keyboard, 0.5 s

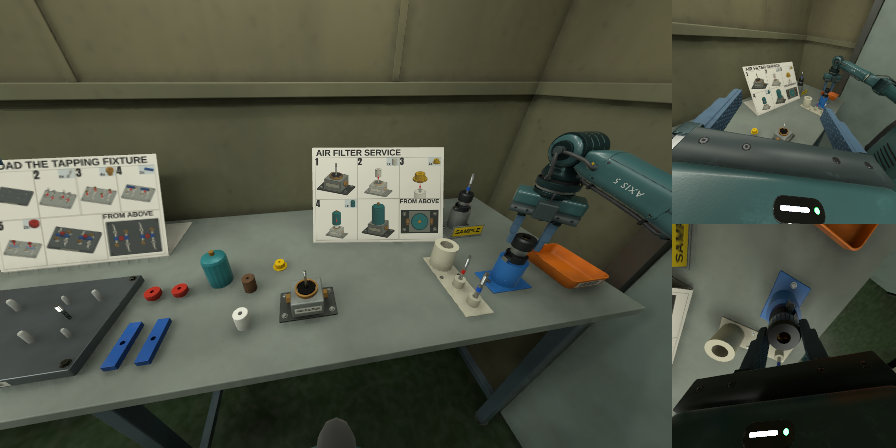R 440 317 416, -1 100 -1, 77 0 -63, 42. L -278 64 160, 67 7 74, 73 12 -68, 110. Base. Head 0 33. Camera 448, 0 54 84, 100 0 0

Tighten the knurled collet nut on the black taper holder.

R> e60 l1 x10
